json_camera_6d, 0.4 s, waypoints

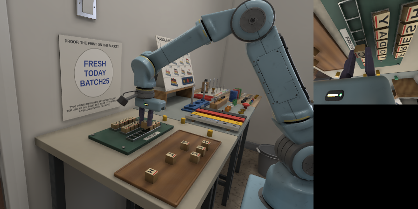R -50 58 689, -8 96 25, -84 -20 50, 23. Camera 291, 8 -96 -25
{"arm": {"position": [-0.050, 0.058, 0.689], "rotation": [-0.537, 0.176, -0.825, -0.840, -0.199, 0.504], "gripper": 0.023}}

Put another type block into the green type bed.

{"arm": {"position": [-0.051, 0.066, 0.690], "rotation": [-0.536, 0.172, -0.827, -0.842, -0.187, 0.506], "gripper": 0.021}}
